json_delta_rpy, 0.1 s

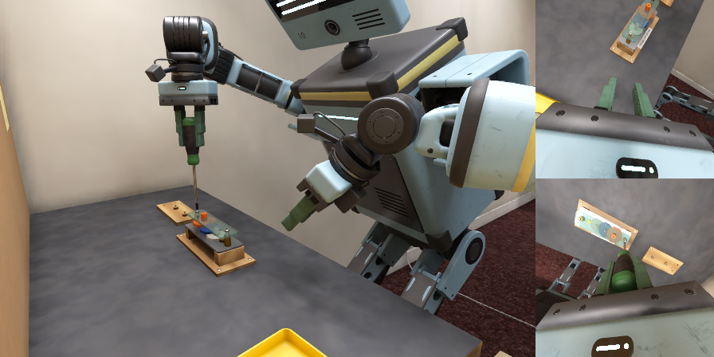R 509 -62 227, 2 1 -100, 75 -66 1, 29. L 409 209 126, 32 -58 -75, -87 -49 1, 30. Base. Camera 658 641 322, -41 -88 -25, -91 42 -2

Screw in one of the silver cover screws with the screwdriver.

{"right": {"position": {"x": -0.1, "y": 0.3, "z": -0.1}, "rotation": {"roll": 0.0, "pitch": 0.0, "yaw": 11.3}, "grip": 0.01}}
